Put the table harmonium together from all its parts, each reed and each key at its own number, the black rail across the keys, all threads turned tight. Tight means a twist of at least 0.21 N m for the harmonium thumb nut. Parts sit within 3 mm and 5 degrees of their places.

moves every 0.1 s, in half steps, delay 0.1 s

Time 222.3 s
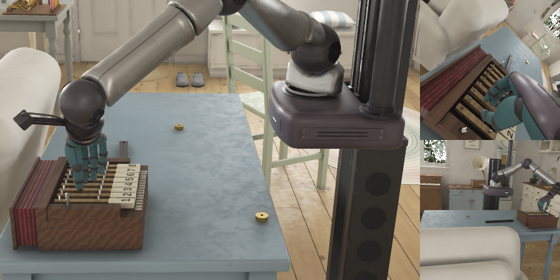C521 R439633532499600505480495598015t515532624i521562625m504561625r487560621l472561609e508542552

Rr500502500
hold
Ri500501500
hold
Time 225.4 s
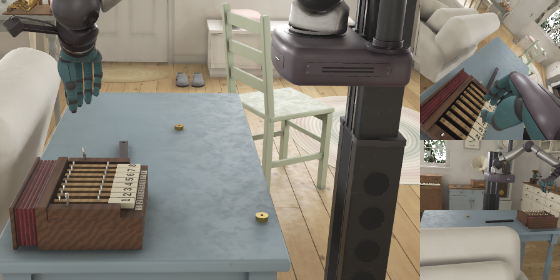C521 R438594531499600505480495598016t515531624i521563625m504562625r487563621l472565609e505505554

R495502503 B539498499
B525499499
R509494502499500502500
hold
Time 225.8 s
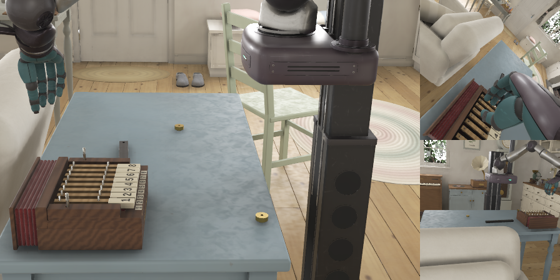C521 R419595532500600505481495598016t515531624i521563625m504562625r487563621l472565609e490505554

hold
R500500503
hold
hold
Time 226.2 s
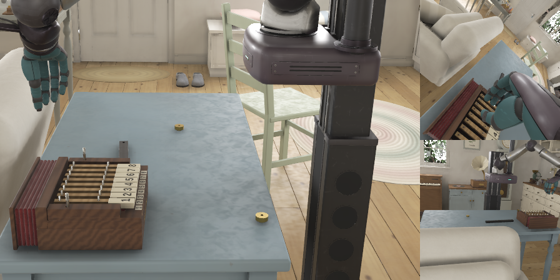C521 R422594532499600505481495598016t515531624i521563625m504562625r487563621l472565609e491504554

hold
hold
hold
hold
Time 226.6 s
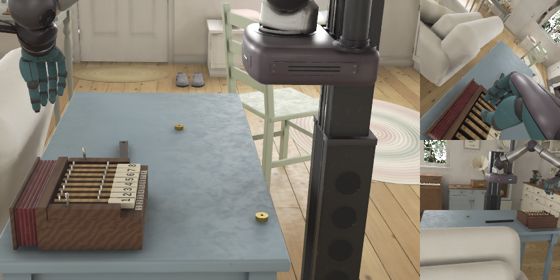C521 R421594532499600505481495598016t515531624i521563625m504562625r487563621l472565609e491504554

R504488508500494500500t500495500i500505500m500505500r500505500l501505500
R508480519500486500500t500491500i500509500m500509500r500509500l501509500
R514478544501462496500
R521482573500438490500
R530490601501416480500
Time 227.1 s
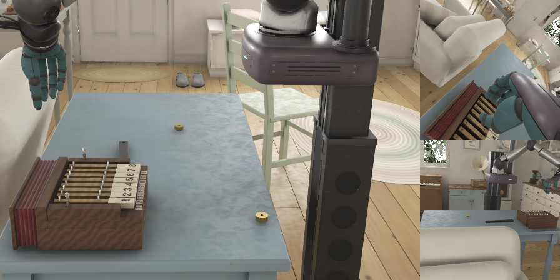C521 R421592534499600505474495597031t515524624i521570625m504570625r487570621l473572609e492500556

R535496620500404474500
R541502632498398468500
R543508639496398463500
R547514647492400465500
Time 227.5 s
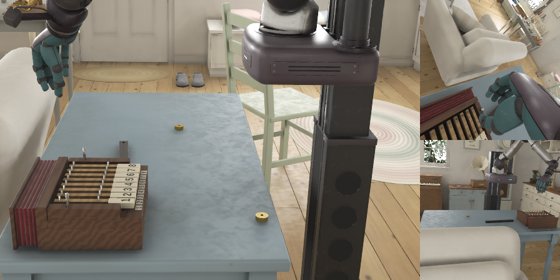C521 R426591550508599506434501575034t515522624i521571625m504571625r487572621l473573609e498484569

R549520654488404470500
R551530661482408481500e521448637
R551538661481416492500e519460627
R547540640482434503500
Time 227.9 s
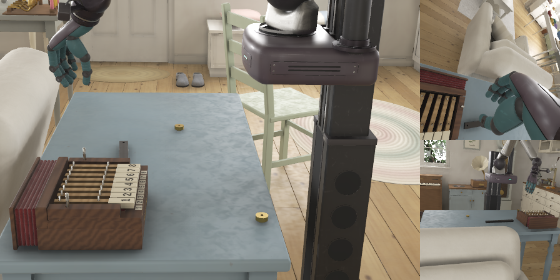C521 R433594573521597509407517533034t515522624i521572625m504571625r487572621l473573609e502473589

R540538611484450510500
R535538587486464514500
R533538575489470514500
R538554581486472517500e463538414
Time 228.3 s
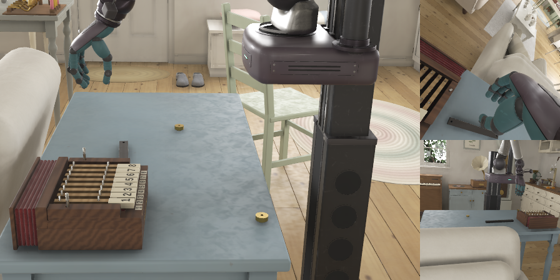C521 R438601592516598507401516501034t515522624i521572625m504571625r487572621l473573609e504470599

R540574601486470524500e417572421
R539598615488470531500
R535620620492474532500
R529638605494480526500
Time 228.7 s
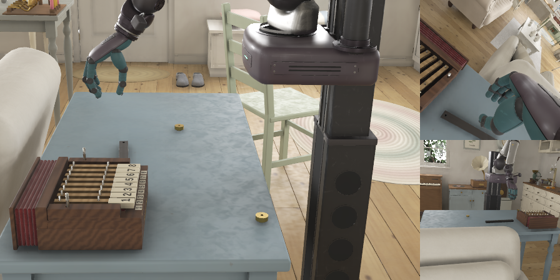C521 R444612605506600501401506484034t515522624i521572625m504571625r487572621l473573609e494479588

R525656587498486519500
R521660563497490513500e369696546
R516658541e401684541
R511638524e432656530
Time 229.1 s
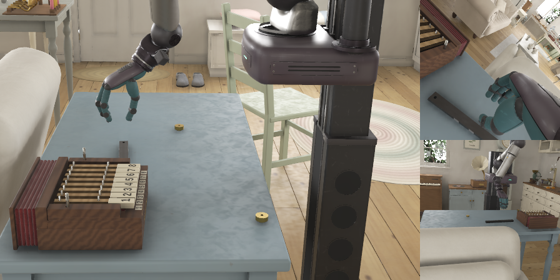C521 R447634620495600499403495475034t515522624i521572625m504571625r487572621l473573609e470506592

R508610512e458618520
R505574507e476576514
R503540502500500500500e489544504
Re496518502
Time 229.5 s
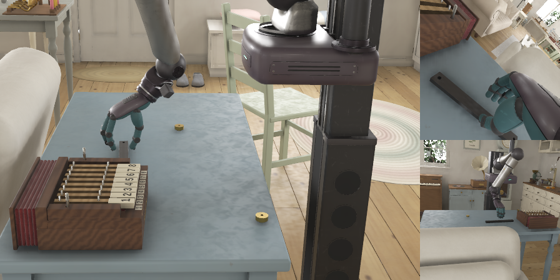C521 R448652623493600498404493474034t515522624i521572625m504571625r487572621l473573609e461526596

hold
hold
hold
hold
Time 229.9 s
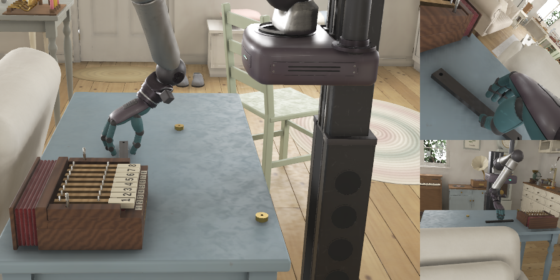C521 R448655623493600498404493474034t515522624i521572625m504571625r487572621l473573609e460529596

hold
R503498500
hold
R501500498
R501500498
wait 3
R503506502
R503514502
R503524502
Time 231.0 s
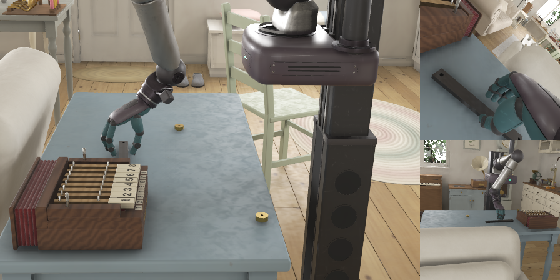C521 R448655622493600498404493474034t515522624i521572625m504571625r487572621l473573609e460529596

R503528500t500505500i500496500m500495500r500495500l500495500
R503526500
R503520500i500496500m500495500r500495500
R502512501t500502500i500499500m500499500l500498500
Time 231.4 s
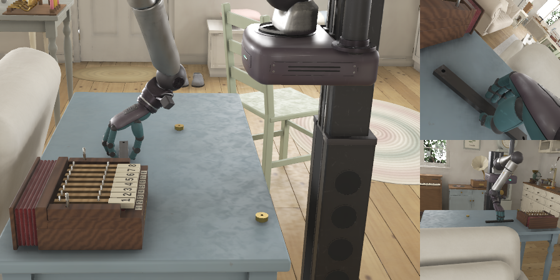C521 R449659622493600498404493474027t515526624i521569625m504568626r487568621l473570609e460533596

R502506501t501511498i500494499m500497499r500495500l500495500
Rt502521494i500489497m501494498r500495500
Rt503531487i499483494m501491496l500496500
Rt503530487i499482494m500491497r501496499
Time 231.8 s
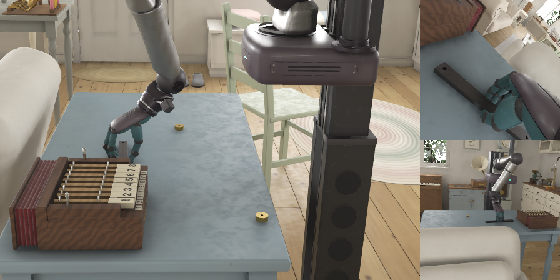C521 R449660623493600498404493474020t516531624i521566625m504565625r487563622l473565609e459534597

R502498501t503530487i499481494m500490497r501495498l500498500
R502484501
R501464498500498500500m501490496
R499426492500490500500i500480493
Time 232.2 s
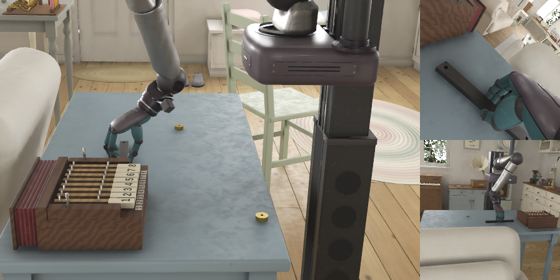C521 R449660623493600498404493474018t516532624i520566625m504564625r488562621l473562609e459534597

R497392482499478502500e527398478
R493372461499452502500e539382470
R489370440499428502500e547384463
R487388420499406502500e546404462
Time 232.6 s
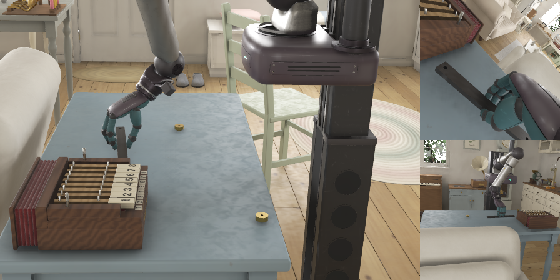C521 R448647620493600498407493465018t517532624i521566625m504564625r488562621l473562609e463521594

R486408412499396502500e540428460
R484430408499390502500e531454458
R484444405499386502500e525476456
R484458405497386500500e519492454
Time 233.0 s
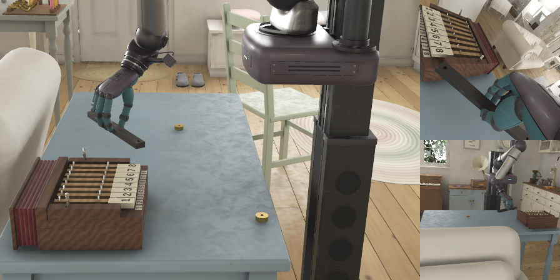C521 R445632607494600494435491424018t517532624i521566625m504564625r488562621l473562609e469508588

R484466405497386500500t501530486i499481493r500497499e513506452
R482474404497386500500
R482478404497386500500
R482484404497386500500
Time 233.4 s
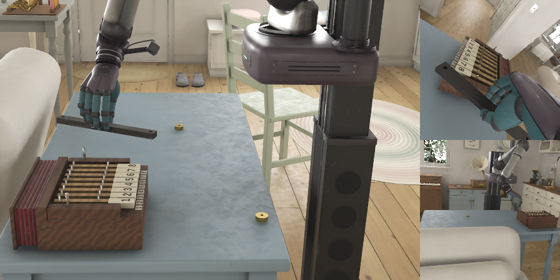C521 R442626592498600490490490401018t517532624i521566625m504564625r488562621l473562609e472508581

R482486404497386500500
R482490404497386498500
R482492404497386498500
R482494401498386499500
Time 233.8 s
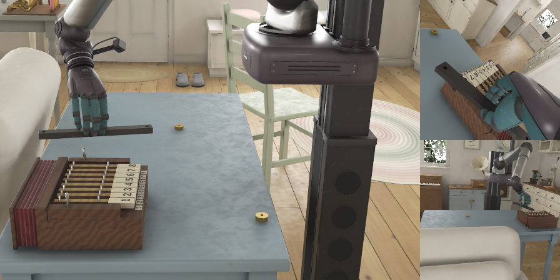C521 R440624577504599490548489413018t517532623i521566625m504564625r488562621l473562609e473513573

R480496403498386499500
R482500401498386499500
R483504402500388497500
R484508405500392497500
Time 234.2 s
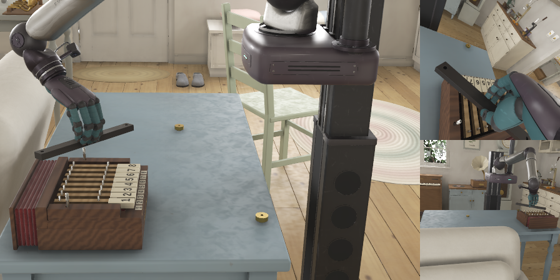C521 R437623564510599493585488449018t517532623i521566625m504564625r488562621l473562609e474522564

R485514414500400497500t500530487
R488522434498424499500
R494530457498450499500
R499524479
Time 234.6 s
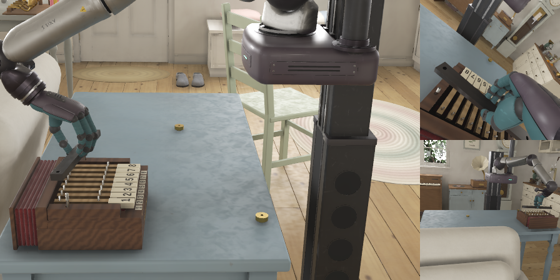C521 R434625550514599500599486502018t516532624i521566625m504564625r488562621l473562609e475536556

hold
hold
R502500501
hold
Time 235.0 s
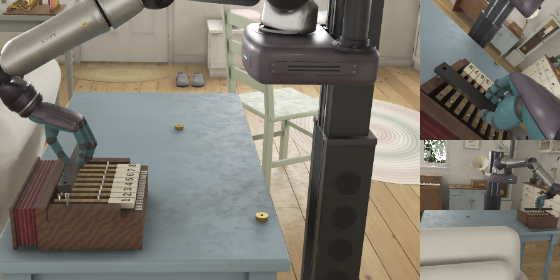C521 R434629546514599501597486518018t516532624i521566625m504564625r488562621l473562609e475541555

hold
R500500503500500503500
R500500503502498504500
R499502502
R500502503
R500504503501500498500
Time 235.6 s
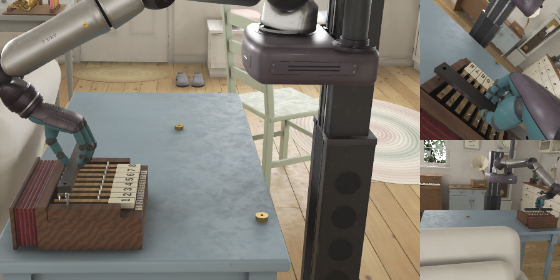C521 R433629546513599502597487518018t516532624i521566625m504564625r488562621l473562609e476541555

R500504503
R500504503
R503504502
R506502502
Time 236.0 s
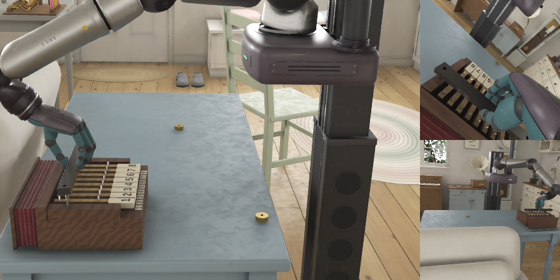C521 R433630546514599503597486518018t516532624i521566625m504564625r488562621l473562609e475542556

R509502502
R509502502
R510502503500500503500
R508500503501500506500
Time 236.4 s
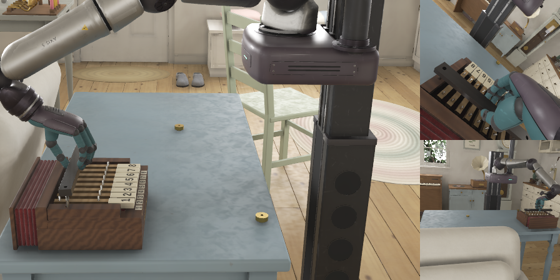C521 R434631546514599503597486518018t516532624i521566625m504564625r488562621l473562609e475542555

R505498504501500508500
R503500502500500510500
R502502501
hold
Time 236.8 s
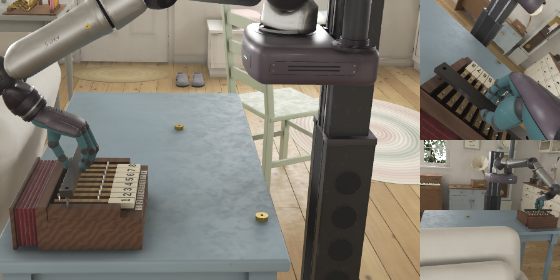C521 R434631546510599503598489518018t516532624i521566625m504564625r488562621l473562609e477540553

hold
hold
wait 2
R500502500501500498500
R498506499504500495500
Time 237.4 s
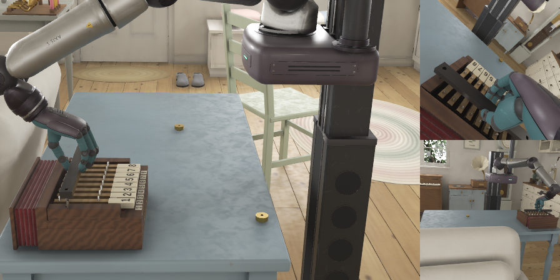C521 R434632546509600503598491518018t516532624i521566625m504564625r488562621l473562609e477539553

R500510500505500494500
R500512500505500497500
R502512501
R502512501
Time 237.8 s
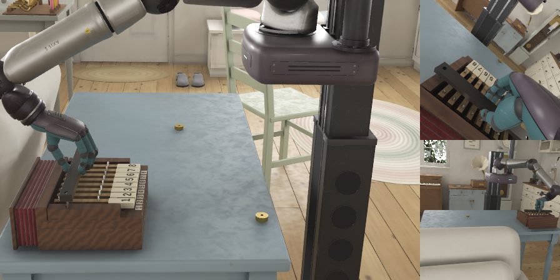C521 R434633546511599505598488518018t516532624i521566625m504564625r488562621l473562609e476543554

R502510501
R502510501497500500500
R503510502496500502500
R505512504495500506500
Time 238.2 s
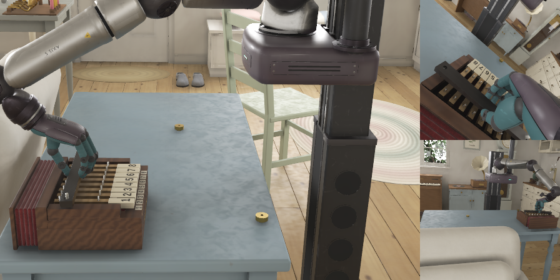C521 R434635546511599506598488518018t516532624i521566625m504564625r488562621l473562609e476545554

R505510504494500508500
R505508504495500509500
R505506504497500508500
hold
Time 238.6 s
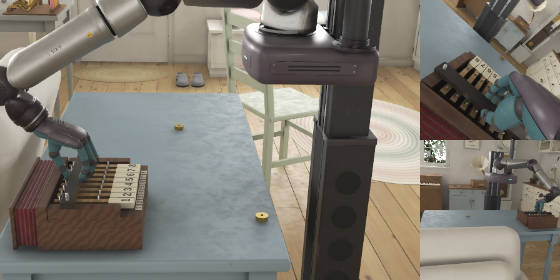C521 R434637546508600503598492518018t516532624i521566625m504564625r488562621l473562609e477543553

R503502502
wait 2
R502500501t500516495i499490497m500495498r500498500
Rt499500500i500499500m500499500r500499500
Rt500498500i500502500m500502500r500502500l500502500
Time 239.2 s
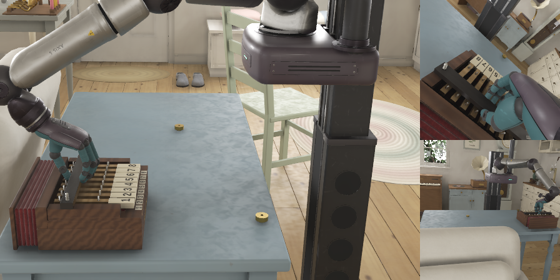C521 R434637546506600503598494518018t516531624i521566625m504564625r488562621l473562609e478542552

Rt500496500i500504500m500504500r500505500l500505500
Rt500494500i500505500m500506500r500506500l500509500
Rt499494500i500505500r500506500l500508500
Rt499497500i500501500m500502500
